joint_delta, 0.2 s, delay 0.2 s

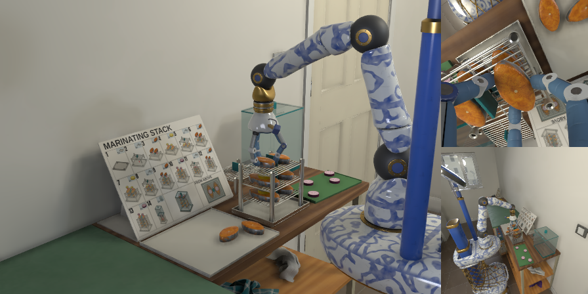R joints -29 10 -20 111 4 61 -23, 437 76 186, -1 0 -100, 85 52 -1, 48, tips 0 -35 146, 26 15 146, -26 16 147. Torso joints 501. Base. Camera -463 1278 704, 63 -71 -30, -75 -66 -1

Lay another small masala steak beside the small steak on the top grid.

R461508449507513485490485t500503499i490496497m507499498 B500500500
